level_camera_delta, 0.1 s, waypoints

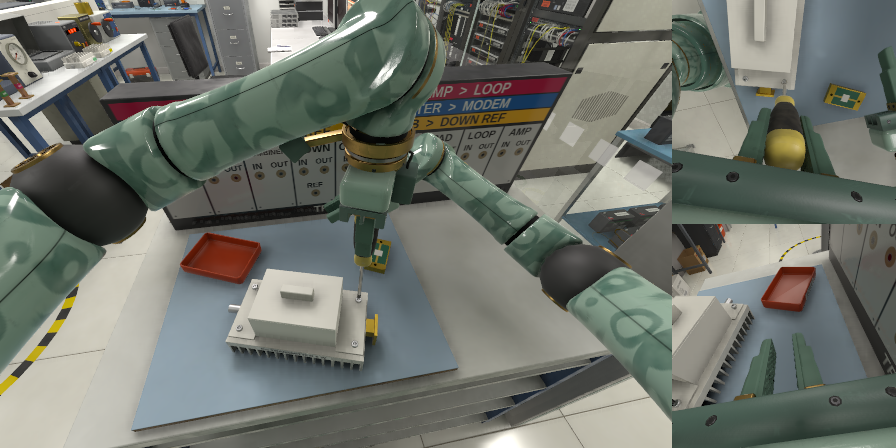R -7 363 409, -87 46 -19, -22 0 98, 20. L 41 267 249, 0 100 -1, 28 1 96, 29. Base. Head -7 44. Camera 491, 0 70 72, 100 0 0

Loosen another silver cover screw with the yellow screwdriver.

R499499500 L500506500500492500471 B500500500 E498500
